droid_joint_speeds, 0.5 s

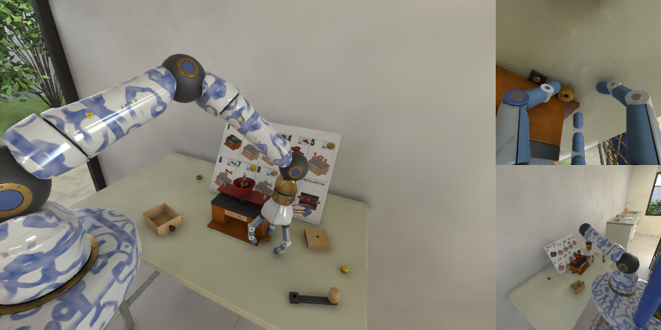R joints 6 65 -41 87 48 59 106, 463 -248 21, -14 15 -98, -98 -18 11, 63, tips 0 -40 146, 34 20 146, -34 19 146. Torso joints 587. Base. Camera 7 -428 530, 77 43 -47, 50 -86 3

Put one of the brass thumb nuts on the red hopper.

[-0.06, -0.11, 0.00, 0.28, 0.11, -0.24, -0.05, 0.65, 0.000, 0.013, 0.001, -0.013, -0.007, 0.001, 0.013, -0.007, 0.002, 0.000, 0.000, 0.000, 0.000]
